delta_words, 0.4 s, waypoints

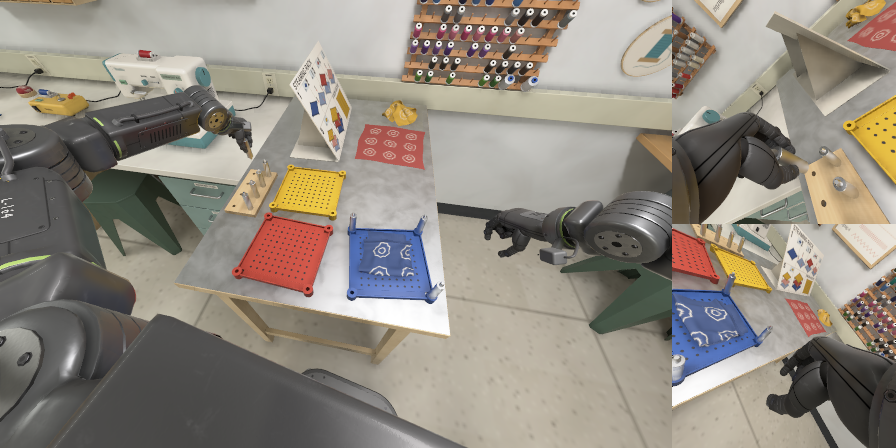R 330 411 267, 0 100 0, -29 0 96, 17, tips 12 18 104, 12 60 105, 6 36 62, -8 34 55, -18 33 50. L -269 415 619, 0 100 9, -2 9 -100, 11, tips 13 -25 104, 20 -49 106, 5 -48 105, -8 -36 48, -19 -35 43. Base. Head 20 52. Camera 563, 0 79 61, 100 0 0

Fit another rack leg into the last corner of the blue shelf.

R right 0 close 1t500500500i500500500m500500500r500500500l500500499 L right 110 up 14 near 140 cw 25 close 11t501491497i499506498m500504498r500500500l500500500 B500500500 E500500
